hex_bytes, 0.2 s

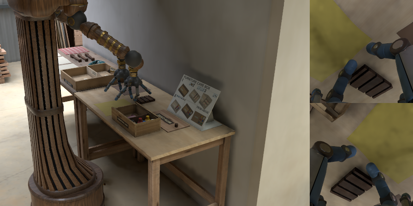R -151 1104 2730, -1 100 0, -50 -1 87, 34, tips 0 -27 179, 146 0 158, 0 27 179, -144 0 160. L -251 1102 2904, -1 100 0, -50 0 86, 33, tips 0 27 179, 146 0 158, 0 -26 179, -146 0 158. Base. Camera 2045, 0 39 92, 100 -1 0

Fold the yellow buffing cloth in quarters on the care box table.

7F880D84B800800800D4A8008008008008008008008008008008008007E97C785E800800800D4C800800800800800800800800800800800800800800800
